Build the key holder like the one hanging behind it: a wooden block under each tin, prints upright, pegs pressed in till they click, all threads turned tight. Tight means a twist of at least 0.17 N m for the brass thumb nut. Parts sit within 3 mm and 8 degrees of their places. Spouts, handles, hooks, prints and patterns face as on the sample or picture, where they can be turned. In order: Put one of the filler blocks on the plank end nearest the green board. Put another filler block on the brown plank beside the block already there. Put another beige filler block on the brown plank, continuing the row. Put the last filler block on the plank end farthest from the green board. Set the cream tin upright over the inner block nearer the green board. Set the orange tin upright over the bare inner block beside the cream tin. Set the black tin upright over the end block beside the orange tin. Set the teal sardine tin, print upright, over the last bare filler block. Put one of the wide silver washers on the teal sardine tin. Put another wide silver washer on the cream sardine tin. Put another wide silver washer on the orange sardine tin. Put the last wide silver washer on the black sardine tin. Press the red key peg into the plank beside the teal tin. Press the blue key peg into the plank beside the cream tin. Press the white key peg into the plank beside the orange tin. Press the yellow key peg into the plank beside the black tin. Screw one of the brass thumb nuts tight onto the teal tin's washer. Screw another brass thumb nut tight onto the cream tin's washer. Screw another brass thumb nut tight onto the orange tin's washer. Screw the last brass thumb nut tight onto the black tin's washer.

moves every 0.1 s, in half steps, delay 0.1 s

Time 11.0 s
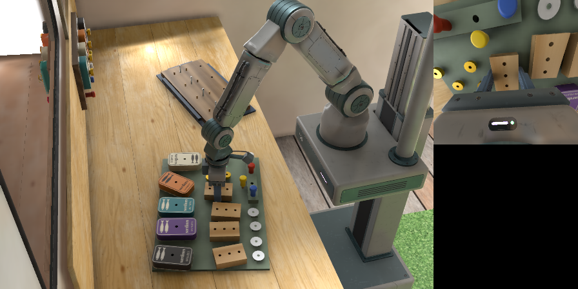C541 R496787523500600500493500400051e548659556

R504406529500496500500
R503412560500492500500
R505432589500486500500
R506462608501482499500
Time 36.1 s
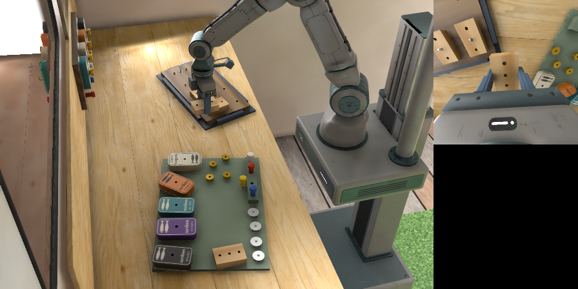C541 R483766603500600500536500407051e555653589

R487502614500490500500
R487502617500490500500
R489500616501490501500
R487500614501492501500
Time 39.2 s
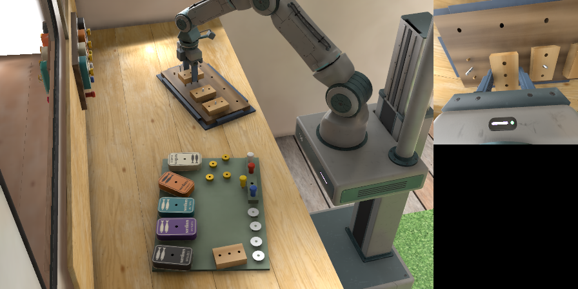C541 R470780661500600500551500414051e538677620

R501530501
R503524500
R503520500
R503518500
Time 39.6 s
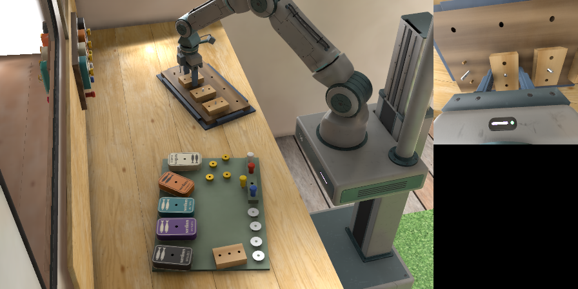C541 R470785661500600500551500414051e536679621

R503512500
R503504500
hold
hold
R503504500500500500513
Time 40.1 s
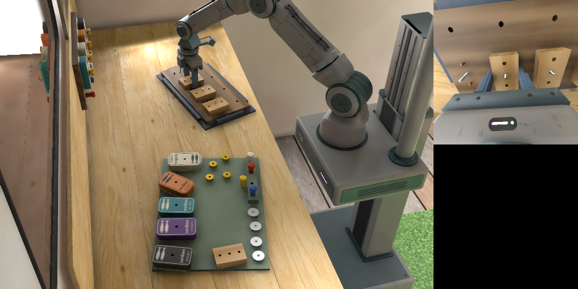C541 R470786661500600500551500414051e536679621

hold
hold
hold
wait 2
R503478500
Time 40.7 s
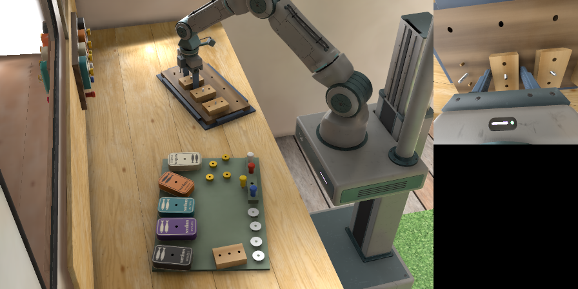C541 R470786661500600500551500414064e536680621

R503454497
R505430482
R509428462
R513440428
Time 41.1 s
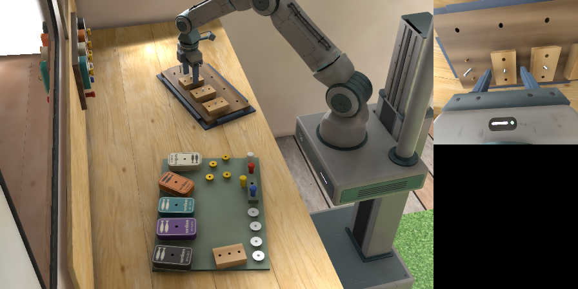C541 R470776659500600500551500414064e540673617

R519462402500502500500
R520482385500504500500
R521494384500506500500
R521500384499506499500
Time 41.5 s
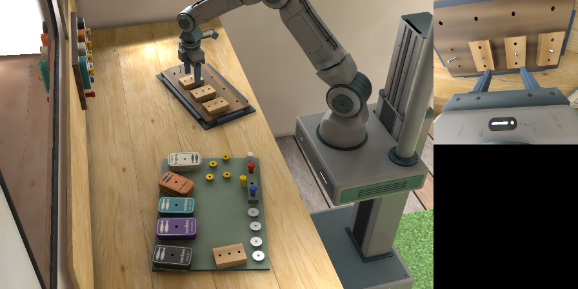C541 R474769639499600500549501413064e546662605

R521500384
R520502382500504500500
R520502382500506500500
R521502384500506500500
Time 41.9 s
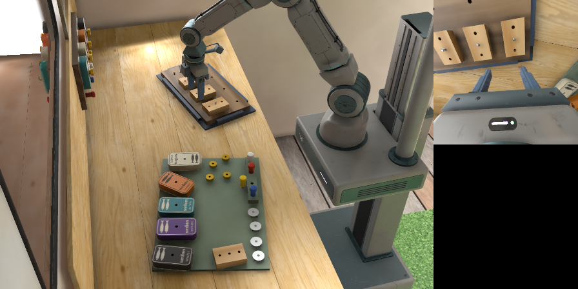C541 R478769615500600501546501411064e550657593

R521500384499506501500
R521500384497506500500
R521500384499506499500
R521502384500506500500
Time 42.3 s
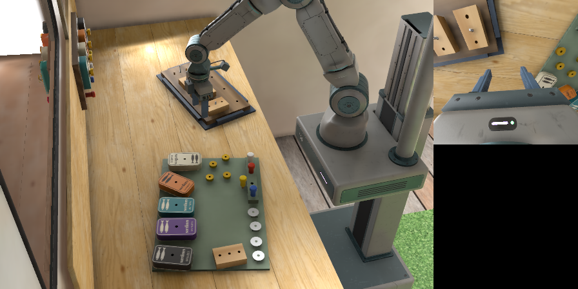C541 R482769591500600500542500409064e554653584

R521502384500506500500
R520500382500506500500
R520500382500506500500
R520502382500506500500
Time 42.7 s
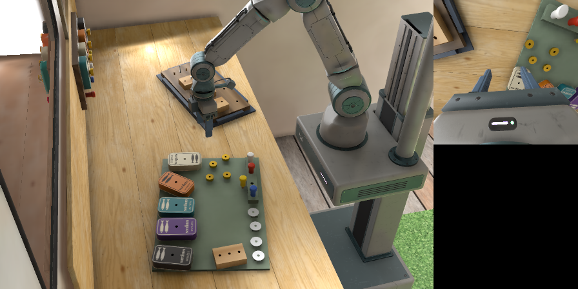C541 R486769567500600501538501407064e556652574

R521502384497506500500
R520502385497506500500
R521500384500506500500
R520500382500506500500
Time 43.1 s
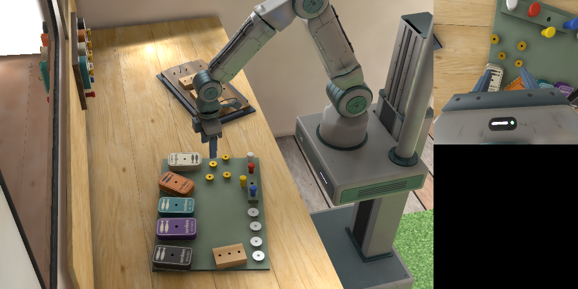C541 R490769543500600500534500406064e557653566

R520500382500506500500
R520502385500506500500
R521502384499506501500
R521500384499506501500
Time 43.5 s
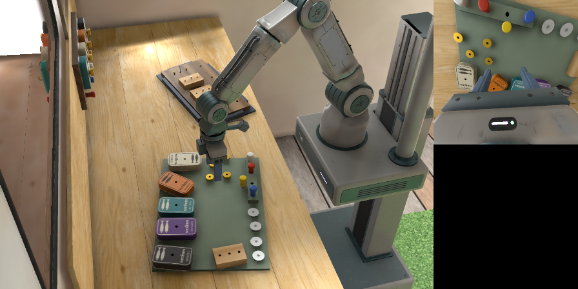C541 R494769519500600501530501404064e556655555

R521500384
R521500384500504500500
R521502384500506500500
R520502385499506501500
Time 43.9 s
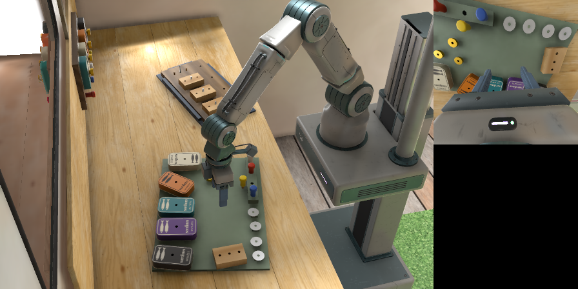C541 R498769495500600501526501403064e555660544

R520502385499504501500
R520506391500504500500
R518514403500504500500
R513524431
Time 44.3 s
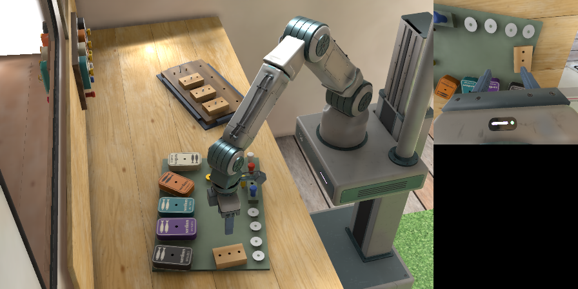C541 R502770472500600501523501403064e553668531

R509528459
R504520483
hold
hold
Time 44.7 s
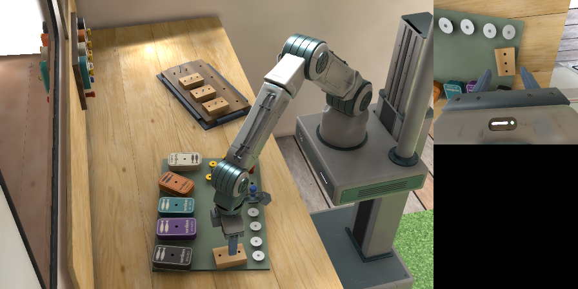C541 R503774464500600501522501402064e552672527

hold
hold
R503522503
R504546504
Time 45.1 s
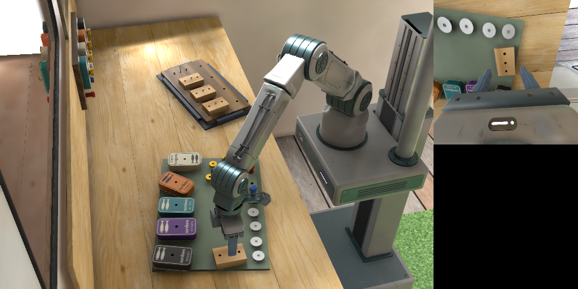C541 R503774464500600500522500402064e552672527

R504566504
R504566502
R504556502
R503538500
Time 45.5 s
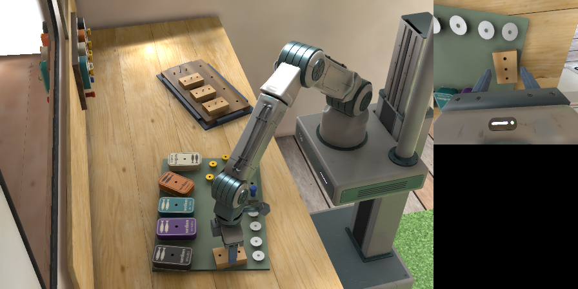C541 R503786464500600501522501402064e549677523

R501520501
hold
hold
R503500500500500500484
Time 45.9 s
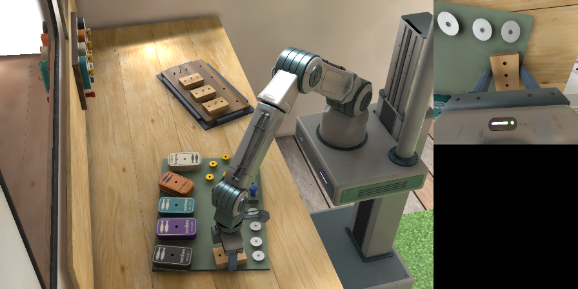C541 R503790465500600500522500402064e549678523

hold
hold
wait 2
R503500500499500501495
hold
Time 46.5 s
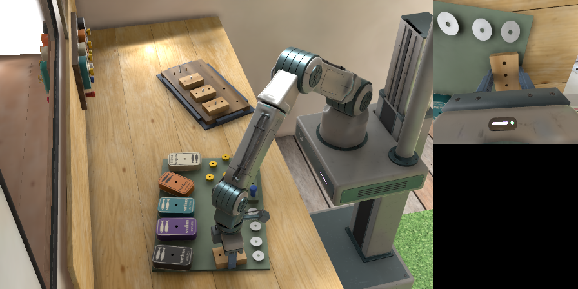C541 R503790464500600500522500402051e549678523

hold
hold
R501478501500500500507
R501452504
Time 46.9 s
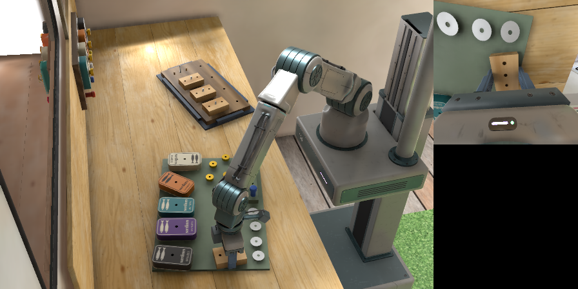C541 R503789464500600500522500402051e549677523

R499420514
R498406531
R494412559500498500500
R489434589
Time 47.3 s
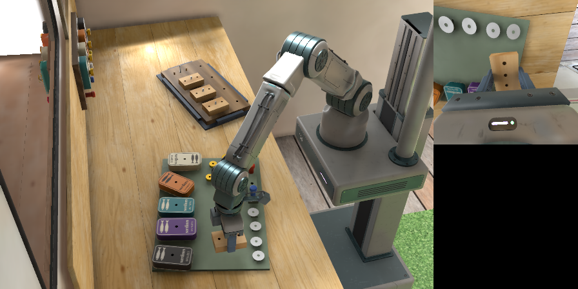C541 R502772470499600500523500403051e553668531

R483462607501496499500
R481484617501496499500
R481496617501496499500
R483500618500496500500
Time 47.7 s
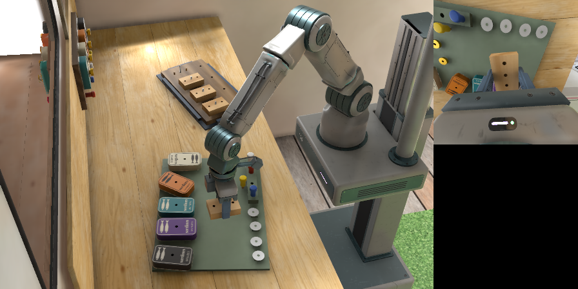C541 R498766493500600500525500403051e555659545

R483500618500496500500
R483502618500496500500
R480502618500494500500
R480502618
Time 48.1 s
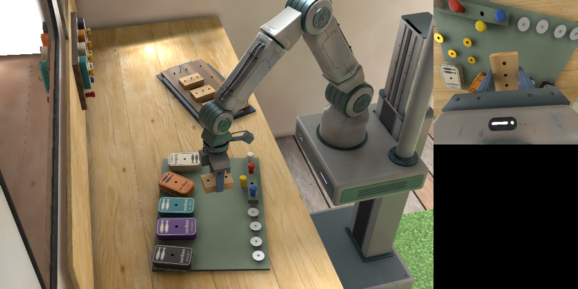C541 R494767517500600499529499404051e557654556

R481500617501496501500
R483500618501494501500
R483500618501494499500
R483500618501494499500
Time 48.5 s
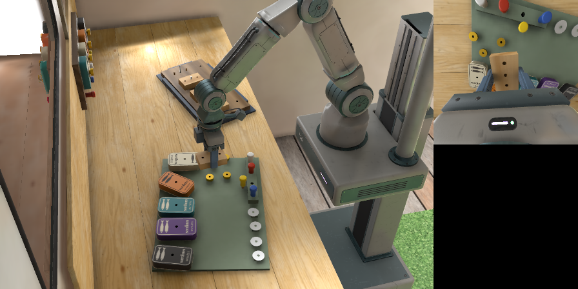C541 R489766541500600500532500405051e558652566

R481500617500496500500
R481500617500496500500
R481500617500494500500
R481502617500494500500
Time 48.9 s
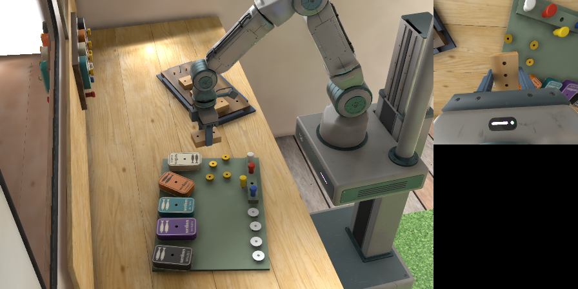C541 R485766564500600500536500407051e557652574

R483502618501494501500
R481500619501496501500
R480500618500494500500
R481500617500494500500
